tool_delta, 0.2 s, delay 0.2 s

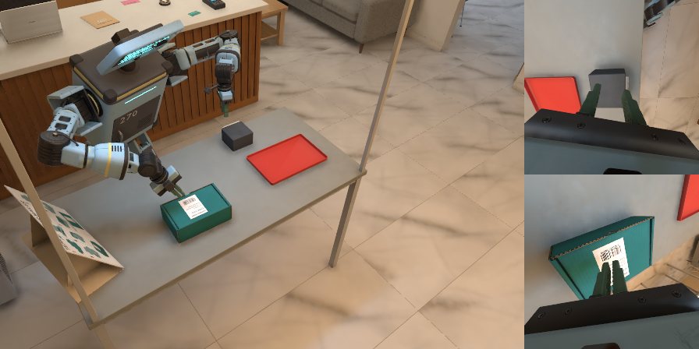R -277 1220 1135, 47 87 13, 73 -47 50, 6. L -131 1166 1623, 0 100 -9, -32 9 94, 38. Base. Camera 2178, 3 70 72, 100 -4 0

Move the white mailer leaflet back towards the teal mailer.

R492447399499501495510 L476527493490497500500 B500500500
